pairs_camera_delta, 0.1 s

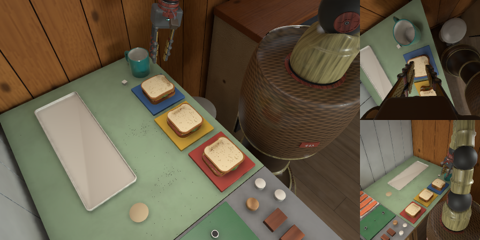R -73 -235 924, -20 66 72, 93 -12 36, 33. Base. Camera 759, 0 -59 -80

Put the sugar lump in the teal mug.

position x=-25 y=-15 z=-18 rotation rx=+0.0 ry=+7.6 rz=+6.8 | base forward=+0 left=+0 turn_left=+0.0
